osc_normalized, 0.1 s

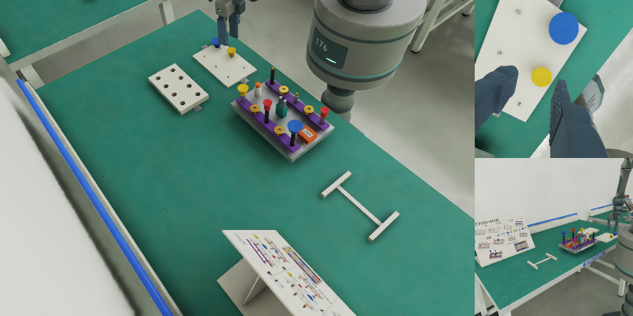R 359 -266 905, 1 1 -100, -96 -28 -1, 44. Base. Camera 941 549 1652, -31 -45 -84, -79 61 -3

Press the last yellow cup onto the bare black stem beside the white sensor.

[0.000, -0.004, -0.002, 0.000, 0.000, 0.000, 0.02, 0.000, 0.000, 0.000]
